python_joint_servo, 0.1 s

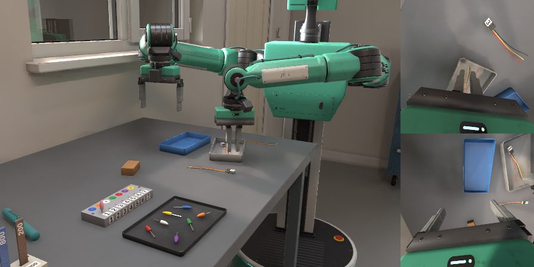R joints 107 55 -95 87 -81 99 -147, 630 -387 151, 0 0 -100, 0 100 0, 110. L joints 99 -7 -101 64 103 -83 -85, 612 -159 38, 0 0 -100, 43 -90 0, 14. Torso joints 528. Camera 1686 104 390, -91 -31 -27, -33 94 1
right.servo_j([1.869, 0.953, -1.659, 1.518, -1.408, 1.733, -2.571])
right.gripper.move(0.110)
left.servo_j([1.729, -0.124, -1.757, 1.121, 1.797, -1.455, -1.484])
left.gripper.move(0.014)
torso.move(0.528)

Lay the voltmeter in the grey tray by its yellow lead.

right.servo_j([1.868, 0.955, -1.660, 1.520, -1.409, 1.731, -2.571])
left.servo_j([1.780, -0.123, -1.733, 1.100, 1.835, -1.499, -1.505])
torso.move(0.529)
